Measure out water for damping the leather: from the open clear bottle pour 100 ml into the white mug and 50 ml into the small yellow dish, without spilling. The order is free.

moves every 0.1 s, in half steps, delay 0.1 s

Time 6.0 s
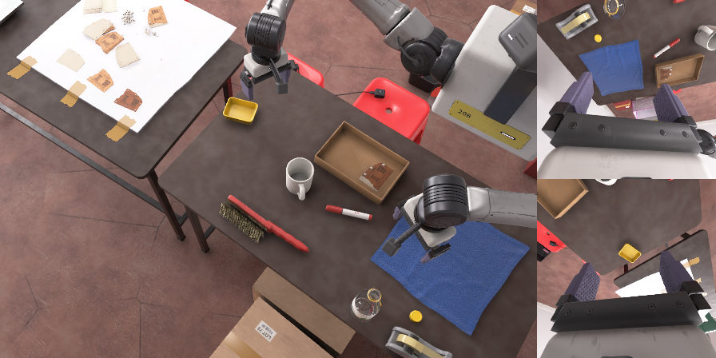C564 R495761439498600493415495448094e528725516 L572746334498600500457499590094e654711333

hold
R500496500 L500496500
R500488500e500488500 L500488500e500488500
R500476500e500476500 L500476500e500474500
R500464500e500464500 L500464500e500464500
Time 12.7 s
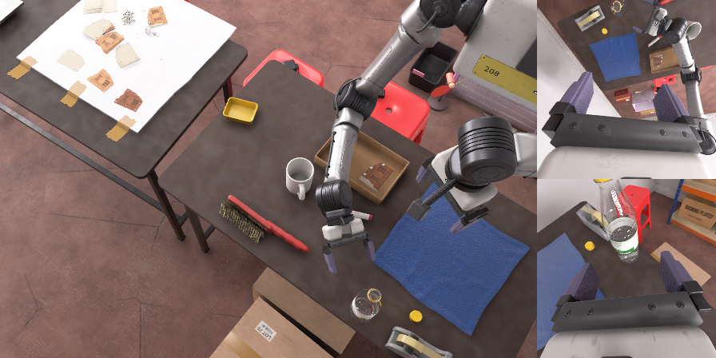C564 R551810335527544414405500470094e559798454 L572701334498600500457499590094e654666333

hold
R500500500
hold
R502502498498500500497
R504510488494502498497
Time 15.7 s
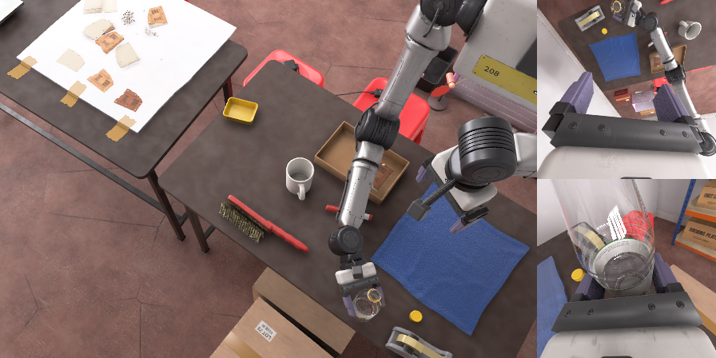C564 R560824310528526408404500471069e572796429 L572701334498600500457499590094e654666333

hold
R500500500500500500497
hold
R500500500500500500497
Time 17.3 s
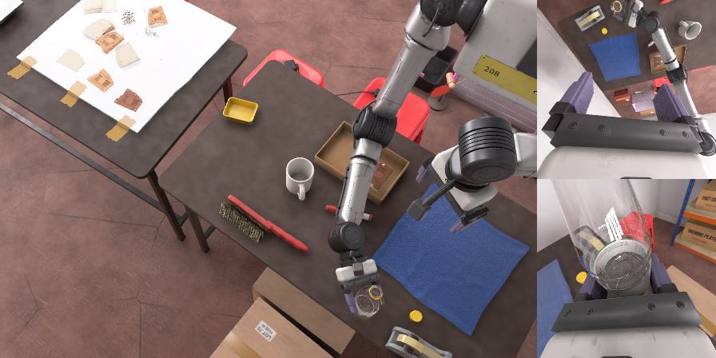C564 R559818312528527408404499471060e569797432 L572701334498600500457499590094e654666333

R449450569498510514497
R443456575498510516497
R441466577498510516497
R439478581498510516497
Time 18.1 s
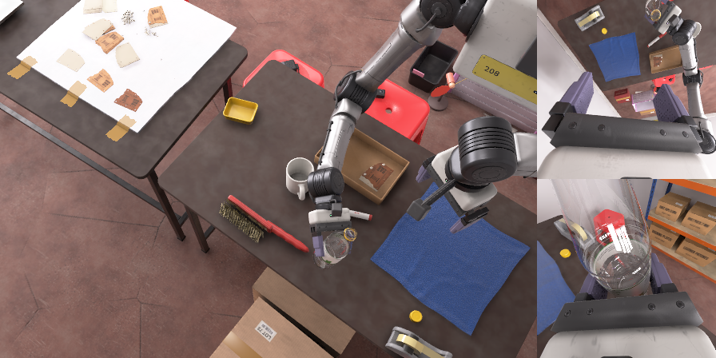C564 R536804343508529405404477485060e559799464 L572701334498600500457499590094e654666333

R437498585498510516497
R437498585498510516497
R435498585498510516497
R435496583498510516497
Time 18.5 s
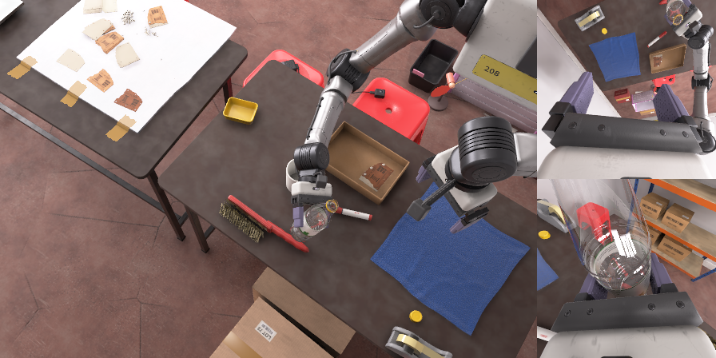C564 R522803361497528404406466493060e555796481 L572701334498600500457499590094e654666333

R435496583498510516497
R437496585498510516497
R437498585498510516497e483460570
R437504585500510516497
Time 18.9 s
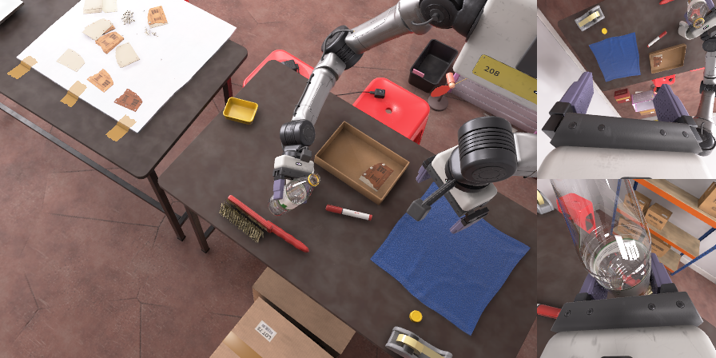C564 R509803379487526404411455500060e551789497 L572701334498600500457499590094e654666333

R437510583500512516497
R443520577498512514497
R449530569498510512497
R457534560498508510497
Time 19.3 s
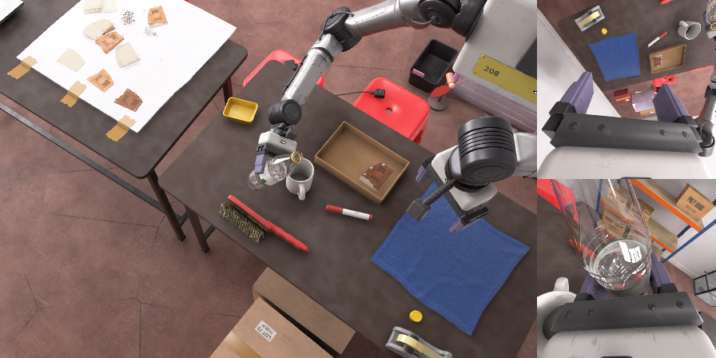C564 R496805397476524406417445507060e553784508 L572701334498600500457499590094e654666333

R463530552498508510497
R468524542498506508497
R474518532500504506497
R484510516500504506497
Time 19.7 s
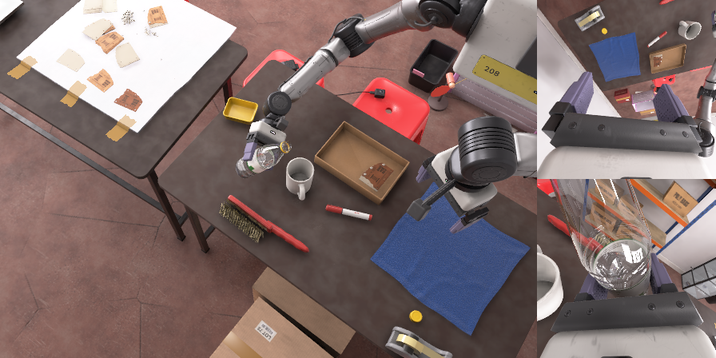C564 R488811409470521407421440512060e562791507 L572701334498600500457499590094e654666333

R492504504500502506497
R498500500500500506497
R500500500502500504497
R500500500
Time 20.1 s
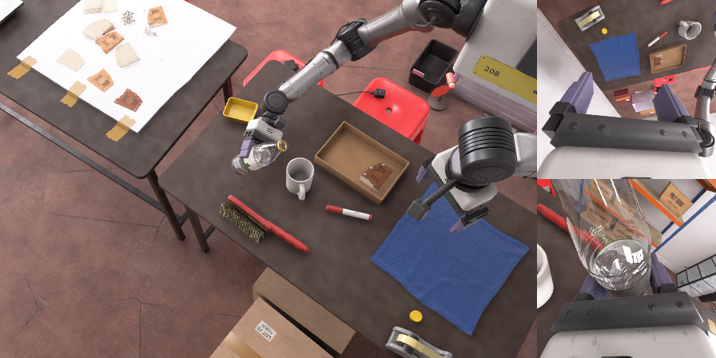C564 R486813411468520407424437513060e563792505 L572701334498600500457499590094e654666333

hold
hold
R496506500502500516500
R492514500504500530500
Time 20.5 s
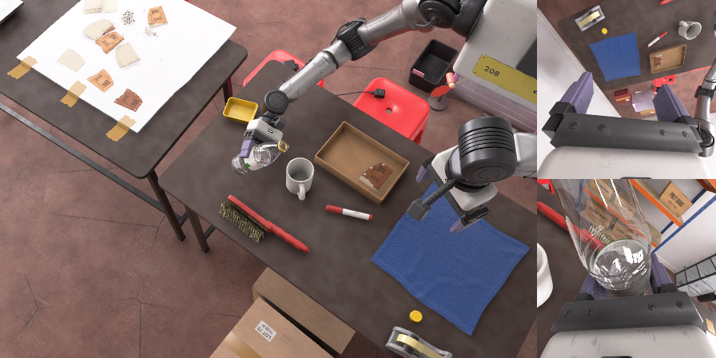C564 R486813411468520408424436513060e563792505 L572701334498600500457499590094e654666333

R494520500504500536500
R496520500504500536500
R498518500506500534500
R500514498506500534500
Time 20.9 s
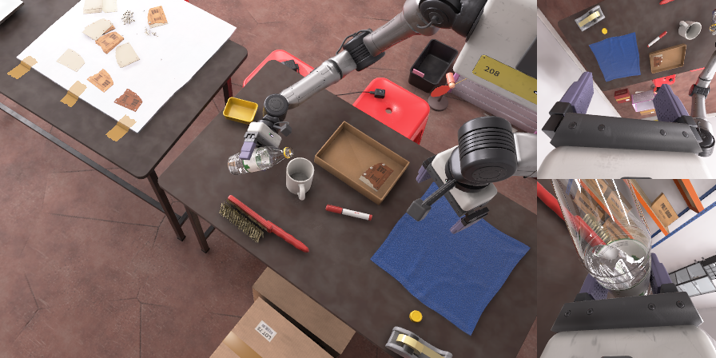C564 R485817411463515408442419510060e569798498 L572701334498600500457499590094e654666333

R502504500506500536500
R504492500504500536500
R498482500504500536500
R494478500506500534500
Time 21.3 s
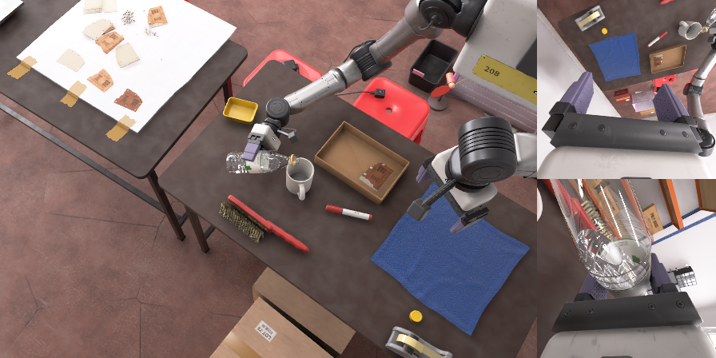C564 R485818411460509409464407506060e574801492 L572701334498600500457499590094e654666333

R494476500504500530500
R496474500504500524500
R498476500502500520500
R498480500502500516500
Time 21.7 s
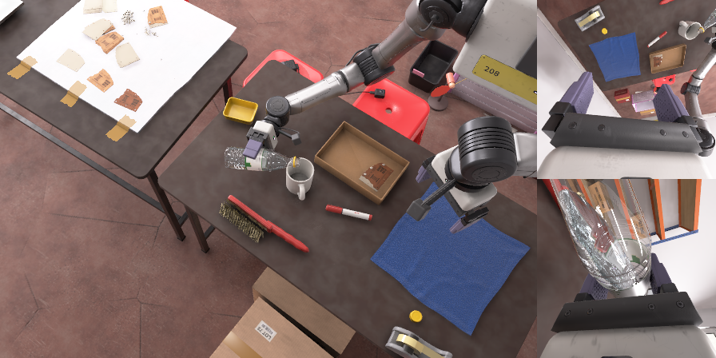C564 R484813411459504409486401502060e576803489 L572701334498600500457499590094e654666333

R500484500502500512500
R500486500502500510500
R500490500500500508500
R500492500500500506500
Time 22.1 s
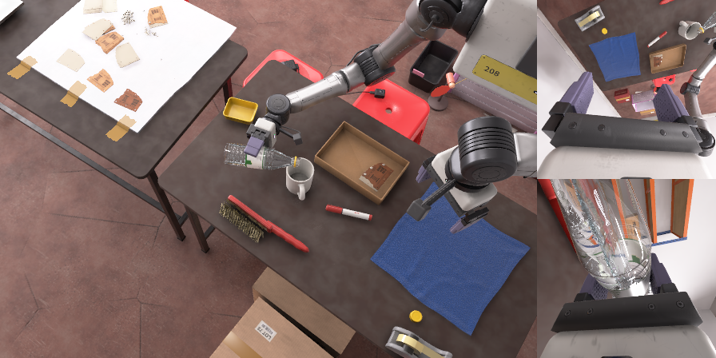C564 R484809411458501409496400500060e577803489 L572701334498600500457499590094e654666333

hold
R498496500
hold
R500498500500500502500
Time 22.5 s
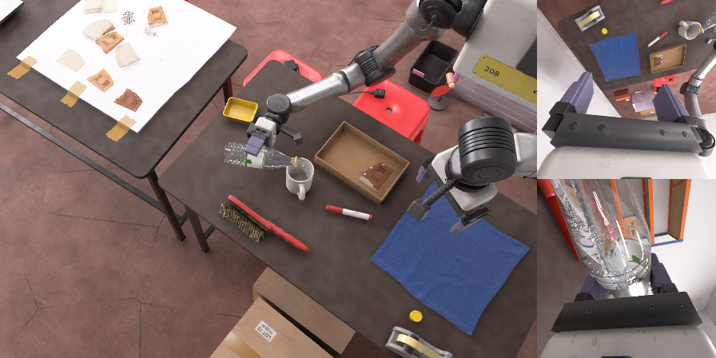C564 R484809411458501409498400500060e577803489 L572701334498600500457499590094e654666333

R500498498
hold
R500496500
R500496500500500502500
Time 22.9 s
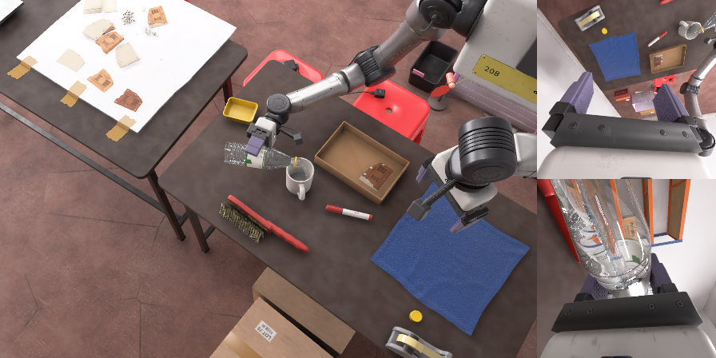C564 R484808411458500409499400500060e577803489 L572701334498600500457499590094e654666333

hold
R500498500
hold
hold
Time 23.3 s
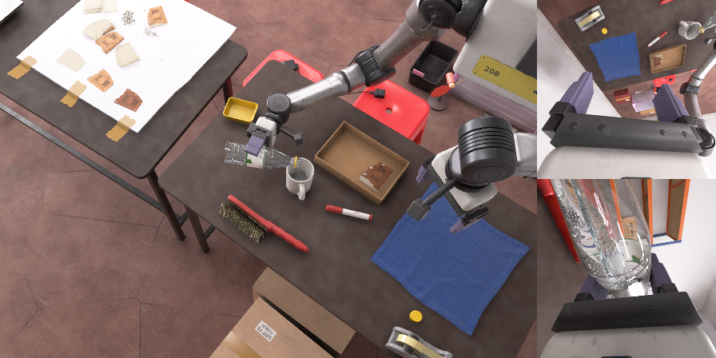C564 R484808411458500409500400500060e577803489 L572701334498600500457499590094e654666333

R500498500500500502500
hold
hold
R498496500500500502497
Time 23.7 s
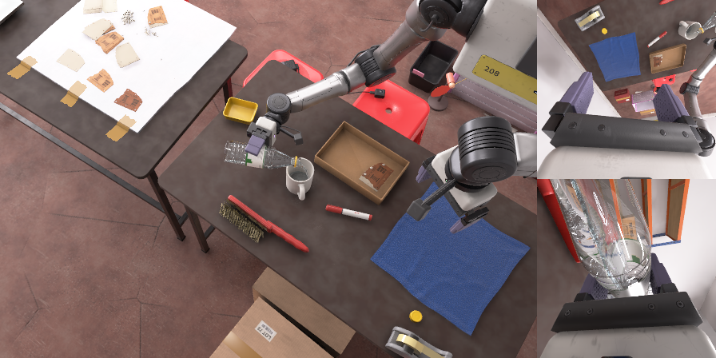C564 R484808411458500409501400500060e577803488 L572701334498600500457499590094e654666333

R498496500500500502497
R500498500500500500497
R500498500500500500497
R500498500500500502497
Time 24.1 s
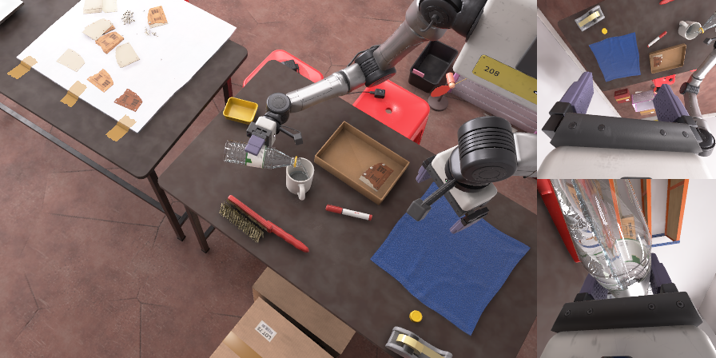C564 R484807411458499409502400500060e577803488 L572701334498600500457499590094e654666333

R500498500500500502497
R500498500500500500497
R500498500500500500497
R500498500500500502497
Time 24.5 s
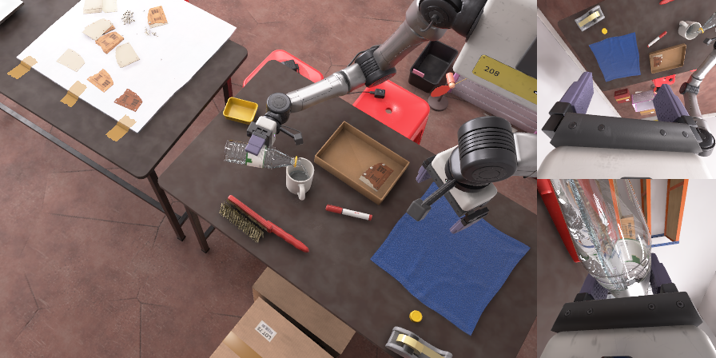C564 R484807411458499409503400500060e577803488 L572701334498600500457499590094e654666333

R500498500500500502497
R500498500500500500497
R500498500500500500497
R500498500500500500497
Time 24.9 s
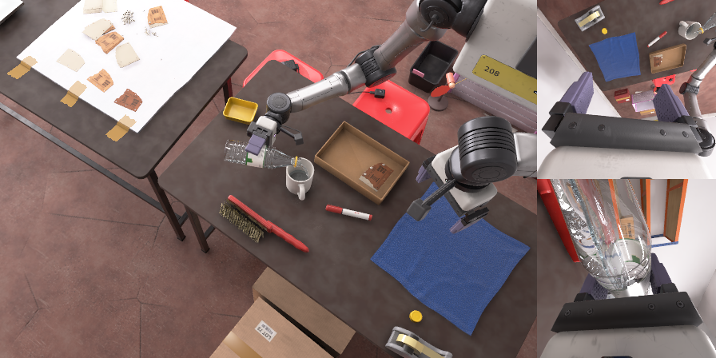C564 R484807411458499409503400500060e577803488 L572701334498600500457499590094e654666333

R500498500500500500497
R498498500500500500497
R498500500500500500497
R500500500500500500497
